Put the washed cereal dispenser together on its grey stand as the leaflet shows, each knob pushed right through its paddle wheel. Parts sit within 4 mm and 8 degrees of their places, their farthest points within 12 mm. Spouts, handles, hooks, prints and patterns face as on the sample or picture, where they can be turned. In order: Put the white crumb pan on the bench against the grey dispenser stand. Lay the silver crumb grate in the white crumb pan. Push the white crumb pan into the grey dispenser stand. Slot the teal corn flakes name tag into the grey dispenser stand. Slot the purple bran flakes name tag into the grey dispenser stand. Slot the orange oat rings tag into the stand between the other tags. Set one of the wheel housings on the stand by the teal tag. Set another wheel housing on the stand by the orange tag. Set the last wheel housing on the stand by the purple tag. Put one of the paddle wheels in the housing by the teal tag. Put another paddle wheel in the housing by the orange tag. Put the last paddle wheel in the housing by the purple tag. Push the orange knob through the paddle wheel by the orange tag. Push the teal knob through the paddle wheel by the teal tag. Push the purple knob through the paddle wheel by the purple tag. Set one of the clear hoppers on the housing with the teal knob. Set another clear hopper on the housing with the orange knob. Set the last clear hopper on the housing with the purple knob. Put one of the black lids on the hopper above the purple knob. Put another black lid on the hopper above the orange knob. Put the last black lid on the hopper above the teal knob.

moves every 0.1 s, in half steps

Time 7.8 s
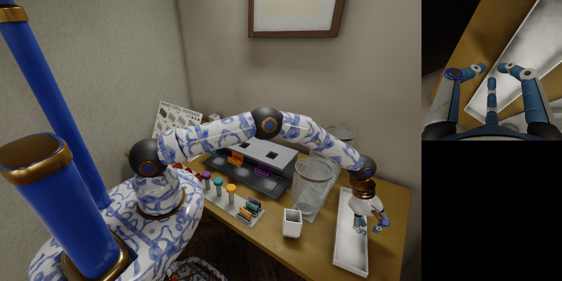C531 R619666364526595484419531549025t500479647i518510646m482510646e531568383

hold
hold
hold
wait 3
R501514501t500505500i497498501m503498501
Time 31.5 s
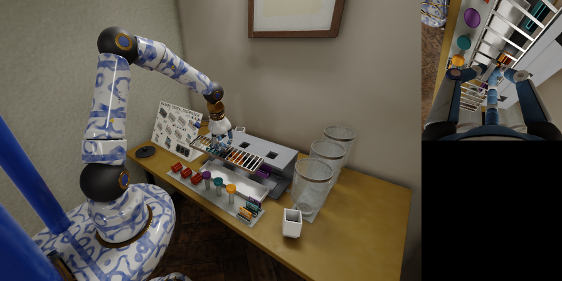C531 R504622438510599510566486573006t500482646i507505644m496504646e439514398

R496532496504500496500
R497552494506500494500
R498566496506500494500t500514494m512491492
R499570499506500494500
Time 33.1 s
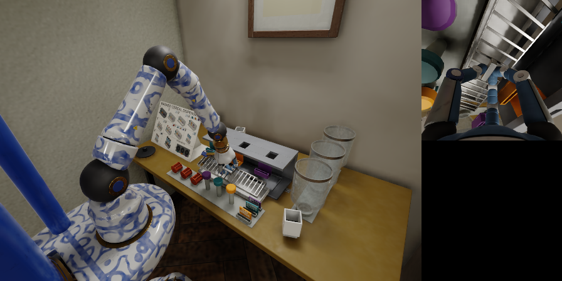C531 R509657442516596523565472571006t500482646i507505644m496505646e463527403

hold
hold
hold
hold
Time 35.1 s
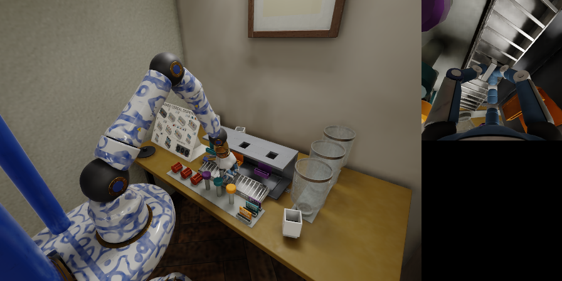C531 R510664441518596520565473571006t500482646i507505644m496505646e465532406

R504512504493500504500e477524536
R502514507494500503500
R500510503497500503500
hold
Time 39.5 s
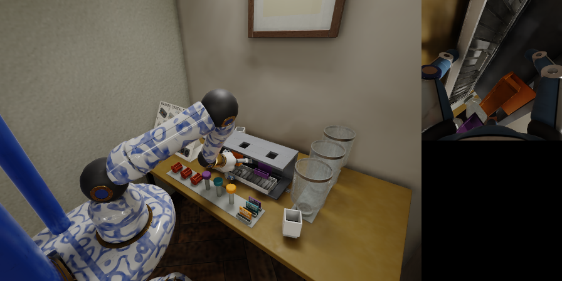C531 R520659454555559559539419544126t500429647i562536646m439535646e501552375

R513494515528500477500t500501500
R510496513525500480500
R507498510518500484500
R506498506510500490500
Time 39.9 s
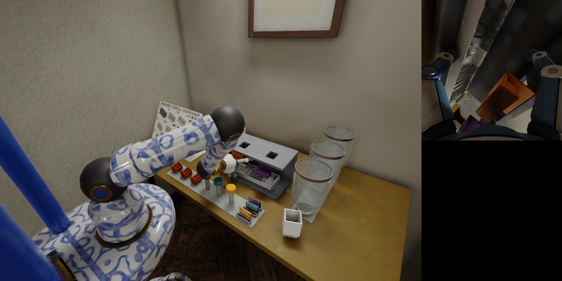C531 R523657456562541567528409531126t500430647i562536646m439535646e505563375

R501498501506498494500
R500500500
Rt500501500
hold
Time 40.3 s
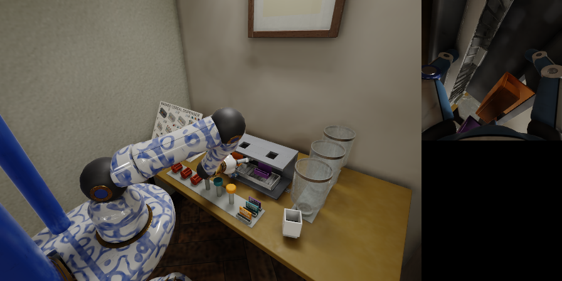C531 R523657456562539568526408529126t500429646i562536646m439535646e505564375

hold
hold
hold
R497500497496502504500
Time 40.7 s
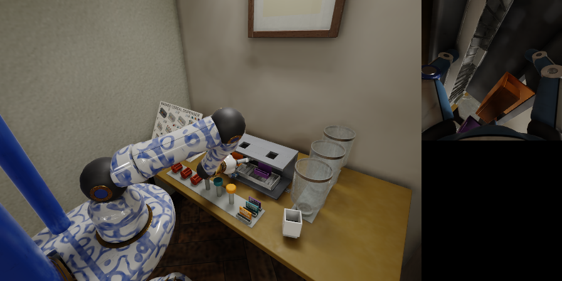C531 R523657456562540568527408530126t500430646i562536646m439535646e505564375

R496502493489502509500t500500501
R490502487481500517500t500499500
R485502483475500523500
R484500482472500526500
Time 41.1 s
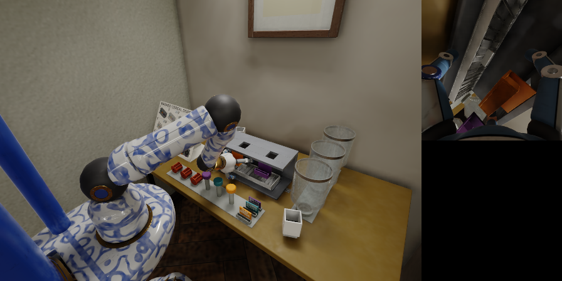C531 R521658454557555562537416540126t500429647i562536646m439535646e502555375

R484500482469500526500e468432508
R484500482469500526500
R485500483471500528500
R487500485472500526500
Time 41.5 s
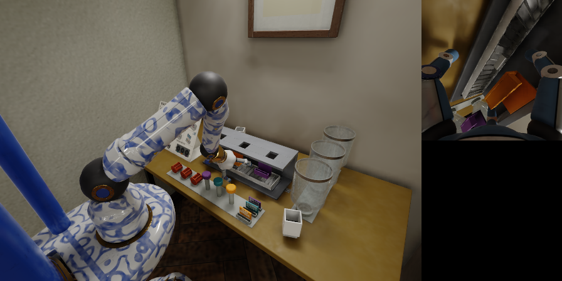C531 R517659449542579546553438558126t500429646i562536646m439535646e494541378

R487498488475500523500
R490498490482500516500
R496496496489500509500
hold
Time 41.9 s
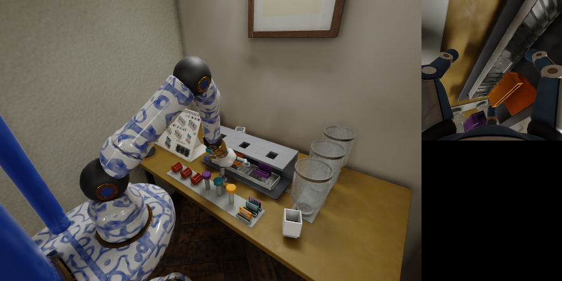C531 R515659447533587537558451564126t500429646i562536646m439535646e485533385

hold
R499500499499500501500
hold
R500500500
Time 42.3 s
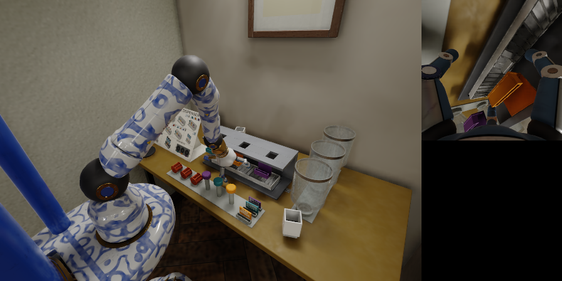C531 R514659447533587536559451565126t500429646i562536646m439535646e484532386

hold
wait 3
R497492494494500503500t500506500i495497500m505497500
R494480492490500507500t500512500i490494500m510494500
R491472492487500510500t500512500i489494500m511494500
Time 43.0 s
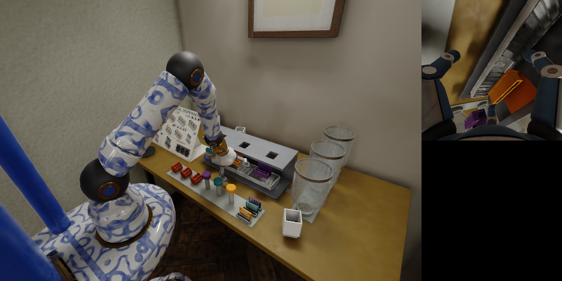C531 R514657446530589533560455567116t500434647i557533646m443533646e479529390

R490470490486500512500t500508500i489494500m511494500
R491462495489500512500t500505500i489494500m511494500
R493454493489500512500t500504500i489494500m511493500
R495452476485500513500t500505500i489494500m511493500
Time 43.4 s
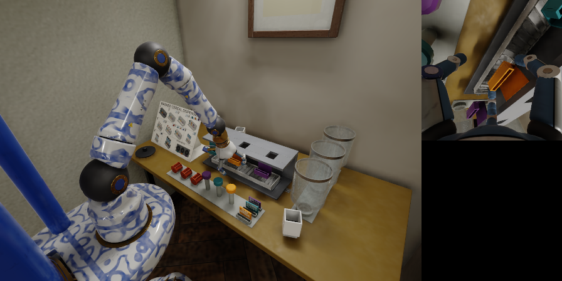C531 R512649444522594525563467570090t500443646i544526646m456526646e455524405

R501452462482500513500t500507500i490494500m510494500
R510458443483498512500t500509500i490494500m510494500
R521472429486498509500t500509500i490494500m510494500
R534490416489498509500t500511500i490494500m510494500
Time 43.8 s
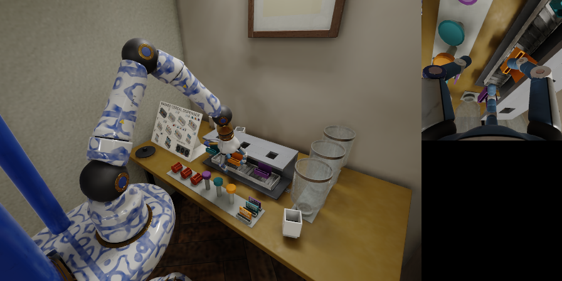C531 R513640432513598515564480574066t500453647i533519647m468518646e449521404

R540508411487496510500t500512500i490494500m510494500
R542524413487496510500t500512500i490494500m510494500
R542538418487498507500t500512500i490494500m510494500e551532505
R539550421487498507500t500512500i496497500m504498500e555542509
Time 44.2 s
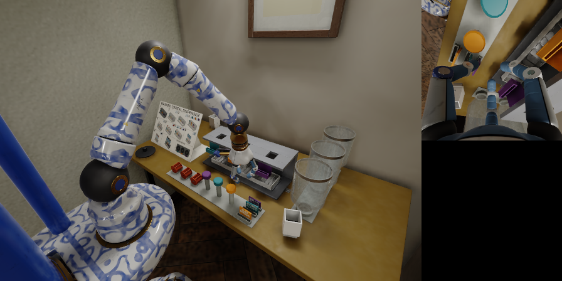C531 R522645413506600507564491576039t500467647i521512647m479512647e460525402

R532558429489496509500t500512500i495497500m504498500
R526558439490498507500t500504500i498499500
R517550453493498504500t500503498i492495497m508495497
R508534469t500503500i498499500m501499500
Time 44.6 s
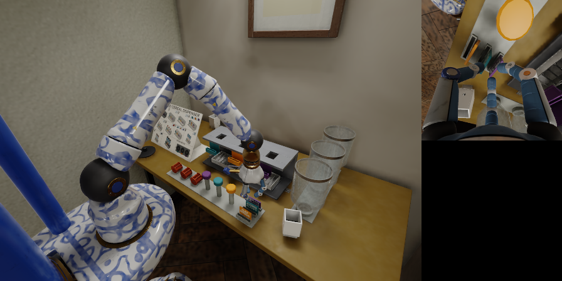C531 R527657400500600500562500578025t500476646i517509646m484509646e472534403

R504520482t500503500i497498499m503499499
R503508491t500507498i493497497m506497497
Rt500501501i502501501m498501501
Rt500502500i499500500m501499500
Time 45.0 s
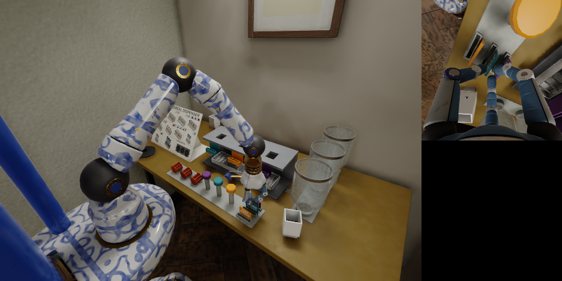C531 R528659397500600500562500578014t500482645i511507644m488507644e474535402

Rt500499501i505503502m495503502
hold
hold
hold
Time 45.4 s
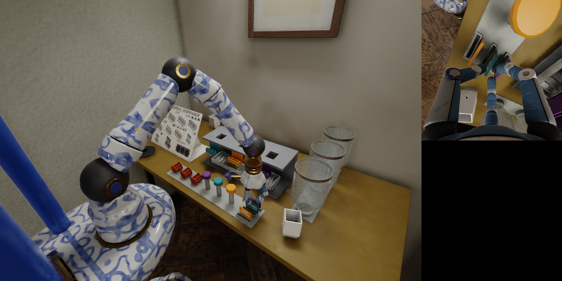C531 R528659397500600500562500578022t500481646i516509646m484509646e474535402

hold
R500512500
R500524500
R500524500
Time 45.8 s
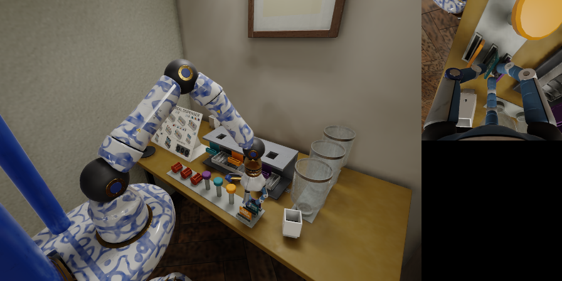C531 R528663397500600500562500578022t500481646i516509646m484510646e475537402

R500520500
R500512500500498500500
hold
hold
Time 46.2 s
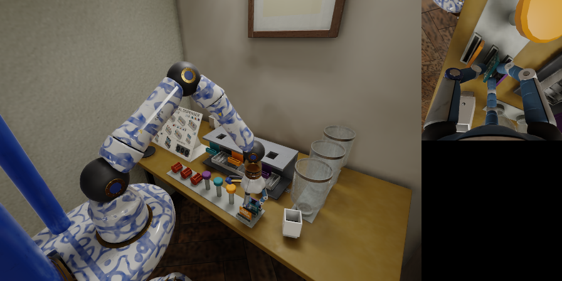C531 R528665397500600500562500579022t500481646i516509646m484510646e477539402

R500504500t500502500i498499500m502499500
R500508500t500504500i496498500m504498500
R500506500
Rt500504500i496498500m504498500
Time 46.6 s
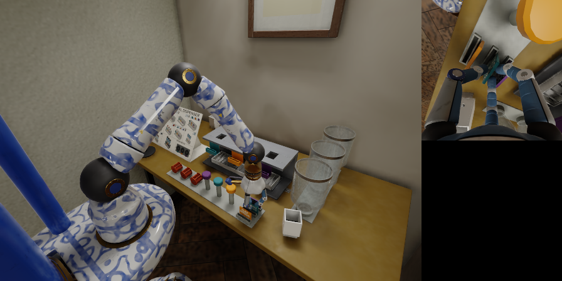C531 R528666397500600500562500579015t500484646i513508646m487508646e477539402

Rt500504500i496498500m504498500
Rt500504500i496498500m504498500
Rt500504500i496497500m504497500
Rt500499500i496497500m500499500
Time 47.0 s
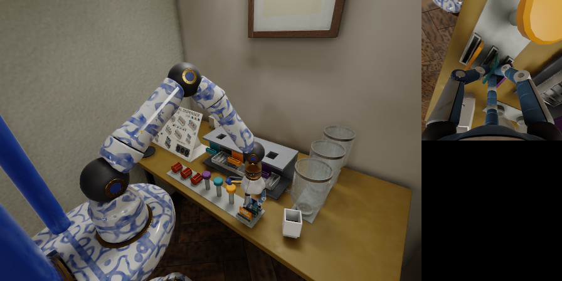C531 R528666397500600500562500579008t500487647i510507647m490507647e477539402

Ri495496500
Ri495496499
Rt500503499i497497498m503498499
R500490500t500508497i493495495m509495496
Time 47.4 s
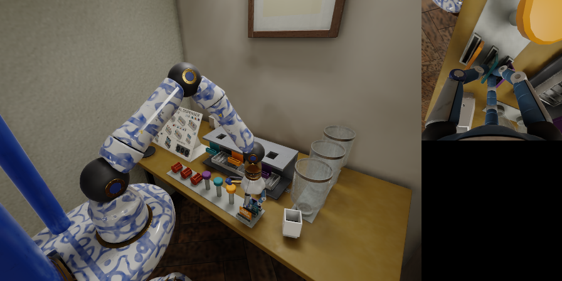C531 R528666397500600500562500579006t500486647i506505647m490506646e477539402

R500478500t500512495i489492491m513492492
R497464503t500512494i488492491m513492492
R496454507e472474503
R492442520501502496500e458464504
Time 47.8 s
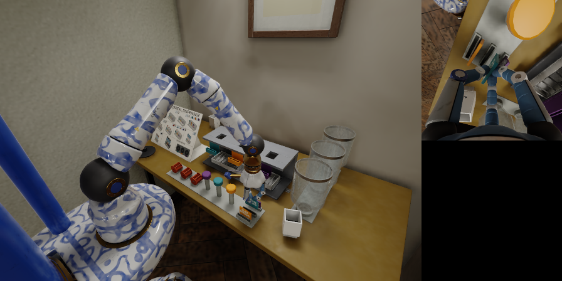C531 R527657398501600500562500579003t500487646i505504646m493505645e473535402

R484434537504504493500e445456503
R477436558505504489500
R469446576507504487500
R458456584507504487500
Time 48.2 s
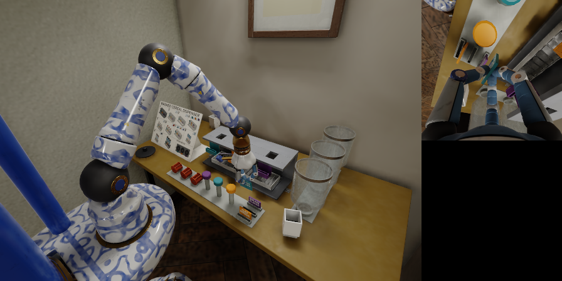C531 R522644412510599504564490576003t500487646i505505646m493505645e460525403

R448464586507504487500
R441468585507504487500
R437472583507504487500e418484513
R437472581508504486500e417490512
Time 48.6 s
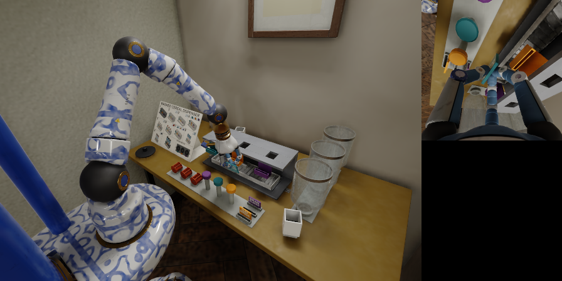C531 R509637431520598509565480574002t500487646i505504646m493505645e443521405

R437474581508504486500
R434476581507504487500
R435478582507504487500
R437482583508504486500
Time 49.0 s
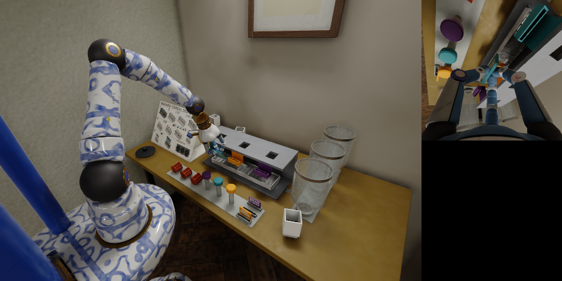C531 R496632449531594513564469570002t500487646i505505646m493505645e425521408

R441488585508502486500
R451500583507502487500
R461510576505504489500e437548534
R474512556e458542526
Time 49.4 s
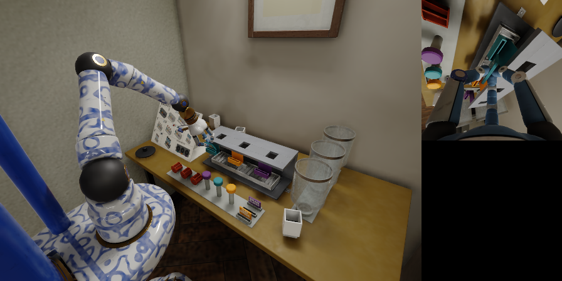C531 R486632467539590516563461567002t500487646i505504646m493505645e409529414

R484510534e482524516
R495506514e496510507
R499502504
hold
hold
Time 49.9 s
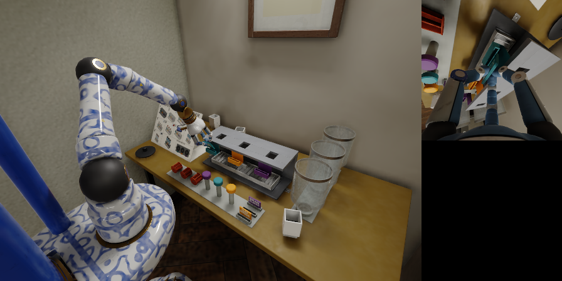C531 R484633470539590517563460567002t500487646i505504646m493505645e406532416

hold
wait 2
R503506503497498500500
R506512506494498503500
R504510504494500503500
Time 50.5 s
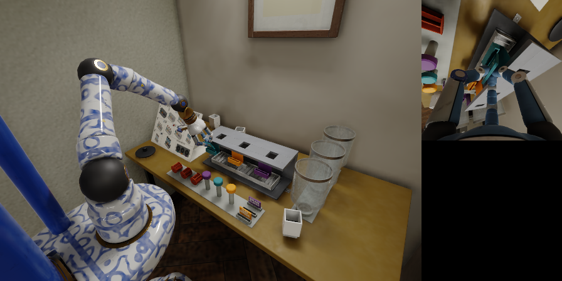C531 R485635470538591515562462569002t500487646i505504646m493505645e408534417

R500506500
R496504496
R497504494499500501500
R500502500493500507500
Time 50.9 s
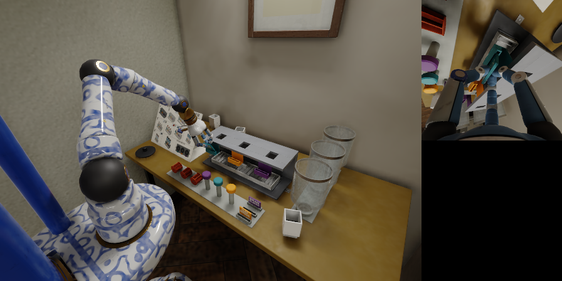C531 R485636470538592514563464569002t500487646i505505646m493505645e408534418

R503500506486500512500
R507500507483500515500
R509500508483500515500t500511495
R504500504490500510500
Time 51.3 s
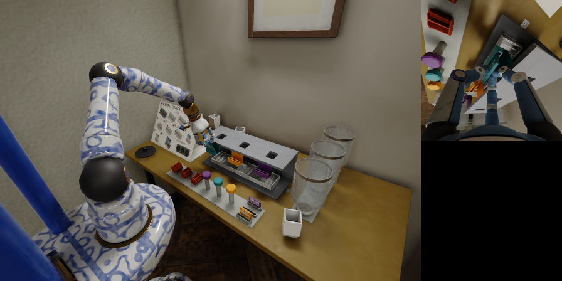C531 R485636471530595505565476572003t500487646i505505646m493505645e413538422

hold
hold
hold
R503500508
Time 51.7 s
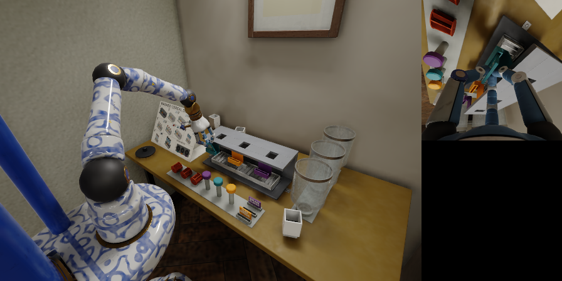C531 R486636471527596502566480572003t500487646i505505646m493505645e414538422

R502500516
R505504513503498506500
R510508507507496510500
R516516498513494515500
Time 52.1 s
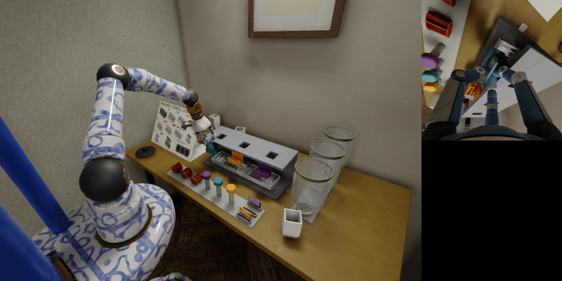C531 R487637473523597504566481573002t500488646i505505646m494505645e418538423

R515520493519492518500
R511512494513494512500
hold
R499500501501500501500
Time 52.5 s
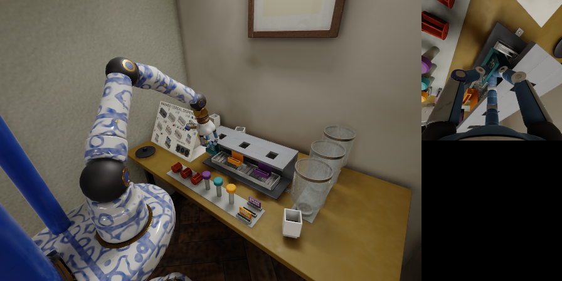C531 R489640473514598513565481574003t500488646i505505646m493505645e426535421

R500500500
Rt500508496i491493494m508494495
Rt500503499i497498498m503498498
R500498500t500499500i501500500m499500500
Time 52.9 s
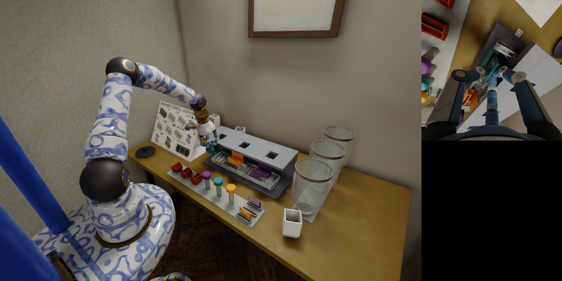C531 R489640473514598514565481574003t500488646i505505646m493505646e427534421

Rt500499500i501500500m499500500
Rt500498500i502500500m498500500
Rt500498499i502501499m498501499
Rt500495500i506503500m494503500
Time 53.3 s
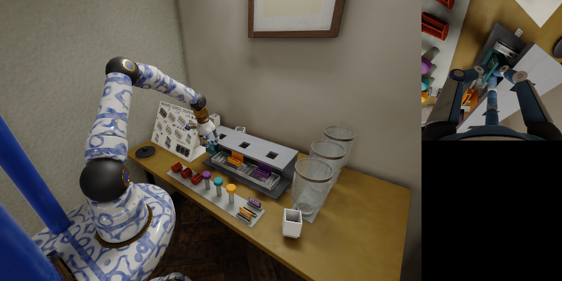C531 R489640473514598514565480574008t500485647i507506646m491506646e427534421

Rt500495500i508503500
Rt500497500m495502501
Rt500501500m496501501
Ri503501501
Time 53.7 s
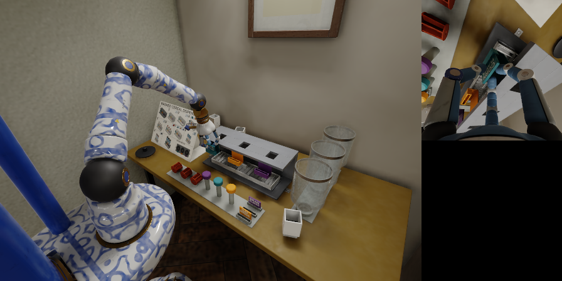C531 R489640473514598514565480574019t500481646i514508646m486508646e426534420

Rt500498500i506503501m494503501
R500492500t500496500i507504501m493504501
R501484499i507504501
R500478494i503502500m497502500
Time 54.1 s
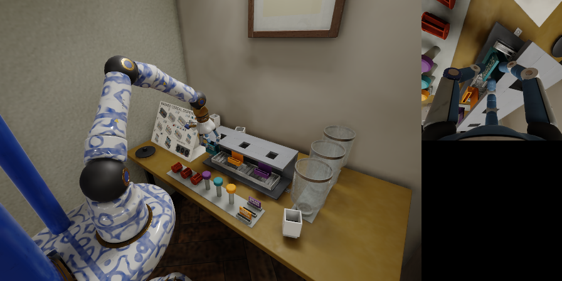C531 R489638472514598514565480574031t500478646i521512647m479512647e426533420

R501472487i499500500m500501500
R507466476m502499499
R516468460499500501500i498499500m502499500e500476480
R533478440497500503500
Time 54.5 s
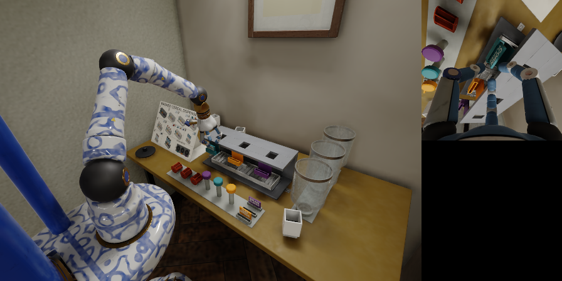C531 R491631465514598513565481574029t500478646i519511647m480511647e426528416

R546494425494500506500
R556510415494500506500
R559522415493500504500
R560528417493500504500
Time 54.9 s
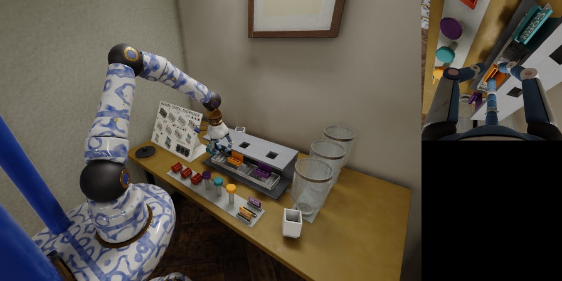C531 R503634447510599509565487574028t500478646i519511647m481511647e435525412

R560532417494500506500e557510499
R560534419494500506500
R560536419493500504500
R559538421493500504500
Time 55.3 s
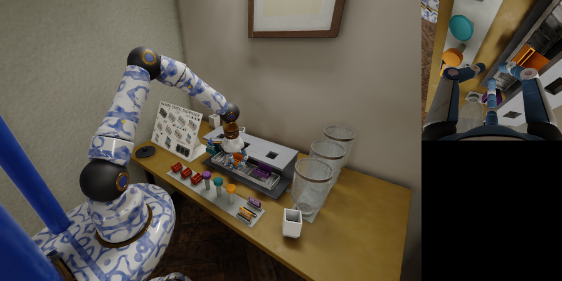C531 R516642429506600505566492575028t500478646i519511647m481511647e449528411

R559540421496500504500
R556544421496502504500
R552548422494500506500e564538494
R544550428494500503500
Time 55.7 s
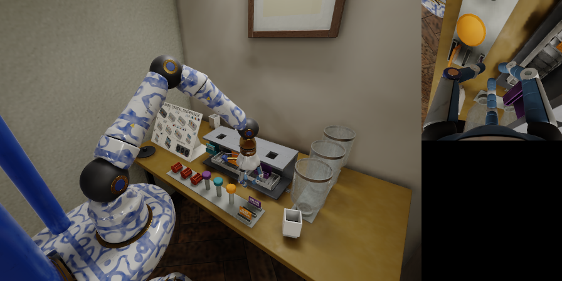C531 R528652412501600501566498575028t500478646i519511647m481511647e464534409

R535546440496500502500
R523534456
R515522473
R507512487
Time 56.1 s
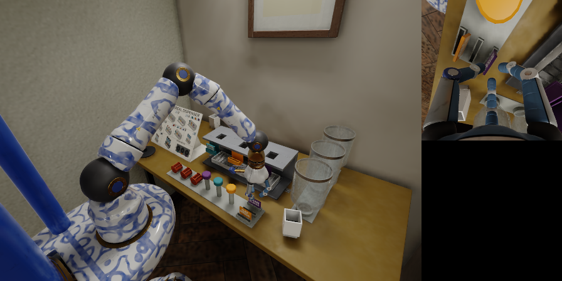C531 R532659403501600500566499575028t500478646i519511647m481511647e473540407

hold
hold
hold
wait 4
R500514500499502501500t500505500i495497500m505497500
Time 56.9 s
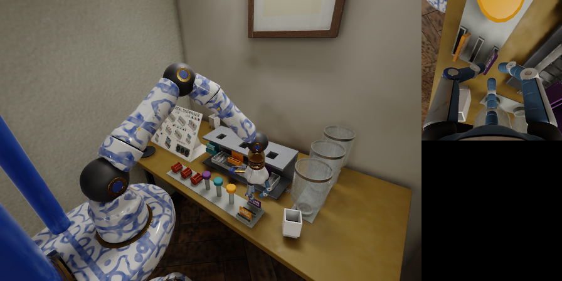C531 R532659403501600500566499575028t500478646i519511647m481511647e473540407

R501528501
R501532501i495497500m505497500
R500528497t500505500i495497499m505497499
R500516497t500505500i495497499m505497499
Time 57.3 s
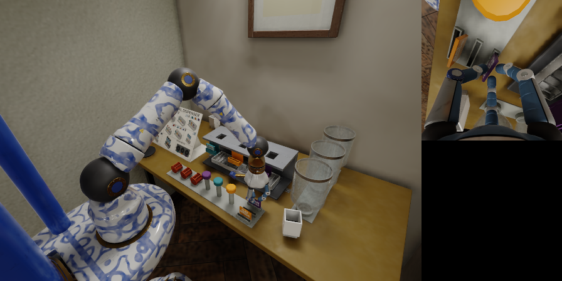C531 R533665403500600499567500574016t500483646i514508647m486508647e476544408

Ri495497500m505497500
Rt500505500m504498500
Rt500499500i498499500m504497500
Rt500499500i501500500m505497500
